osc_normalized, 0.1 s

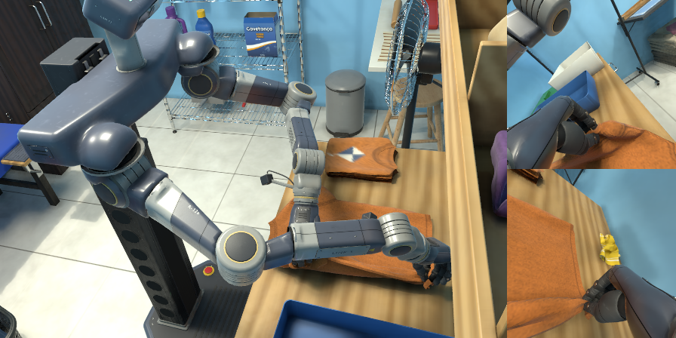R 712 -89 52, 11 -12 -99, 63 77 -2, 0, tips 14 41 125, 22 52 126, 3 50 126, -12 47 122, -28 49 109. L 414 -115 67, 1 -21 -98, -10 97 -21, 0, tips 14 -40 125, 21 -55 126, 3 -55 126, -12 -48 122, -28 -49 110. Base. Camera 605 -729 922, -30 70 -65, 95 30 -12

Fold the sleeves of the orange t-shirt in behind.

[-0.001, 0.027, 0.005, -0.041, -0.001, 0.000, 1.00, 0.000, 0.000, 0.000, 0.000, 0.000, 0.000, 0.000, 0.000, 0.000, 0.000, 0.000, 0.000, 0.000, 0.000, 0.000, -0.009, 0.046, 0.010, -0.031, -0.002, 0.000, 1.00, 0.000, 0.000, 0.000, 0.000, 0.000, 0.000, 0.000, 0.000, 0.000, 0.000, 0.000, 0.000, 0.000, 0.000, 0.000, 0.000, 0.000, 0.000]
